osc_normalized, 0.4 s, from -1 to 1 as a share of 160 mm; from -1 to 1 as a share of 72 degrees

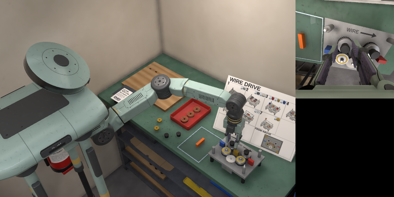R 696 -406 112, 0 0 -100, 28 -96 0, 35. Camera -169 -1031 1335, 42 62 -66, 77 -63 -10

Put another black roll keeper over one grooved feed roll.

[-0.001, 0.012, 0.106, -0.001, 0.001, -0.006, 0.42]
